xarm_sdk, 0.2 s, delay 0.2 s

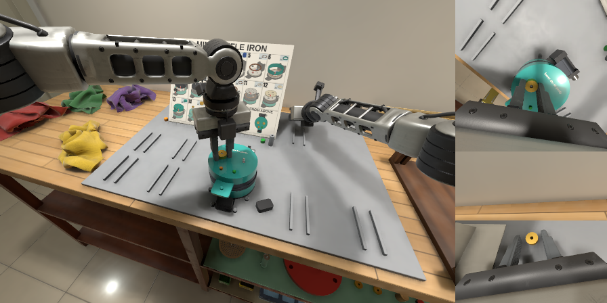R 754 -264 27, 79 0 -62, 0 -100 0, 40. L 447 21 106, 0 1 -100, 34 -94 -1, 23. Base. Head 1 42. Camera 123 2 405, 74 1 -67, 2 -100 0
right.set_servo_cartesian([753.7, -264.0, 26.8, 179.9, -52.0, 0.2])
right.set_gripper_position(309)
left.set_servo_cartesian([446.9, 20.9, 105.5, -179.5, 0.0, 19.7])
left.set_gripper_position(176)
base.move(0.0, 0.0, 0.0)
head.move(1.1, 42.0)

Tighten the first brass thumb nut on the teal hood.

right.set_servo_cartesian([753.8, -264.2, 26.5, 179.9, -52.0, 0.2])
left.set_servo_cartesian([448.9, 19.6, 105.5, -179.7, -0.4, 8.4])
left.set_gripper_position(137)
base.move(0.1, 0.0, 0.0)
